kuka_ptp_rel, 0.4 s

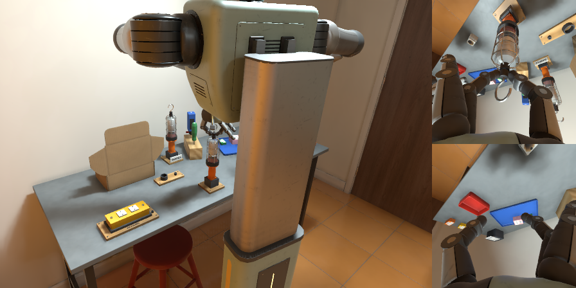R joints 84 77 -124 127 -43 -47 61, 401 -395 975, 38 -18 -91, 44 90 0, 59, tips 0 -40 145, 23 100 132, 0 37 146, -23 102 129. L joints 86 1 -110 113 -64 -33 73, 392 -111 1028, 31 -26 -92, 56 83 -4, 11, tips 0 15 145, 23 -84 143, 0 -13 146, -23 -86 142. Torso joints 925. Camera -589 459 1518, 77 -46 -43, -49 -87 5

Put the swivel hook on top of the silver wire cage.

R: GRIP(59.9)
L: PTP_REL {A1 1.06, A2 -0.77, A3 0.34, A4 -1.18, A5 -0.76, A6 3.60, A7 -4.13}
L: GRIP(15.3)
L: SET_thumb({thumb_x 0.0, thumb_y 4.2, thumb_z 0.6})
L: SET_index({index_x 0.0, index_y -0.1, index_z -0.3})
L: SET_middle({middle_x 0.0, middle_y -4.6, middle_z 0.8})
L: SET_ring({ring_x 0.0, ring_y -0.6, ring_z -1.1})
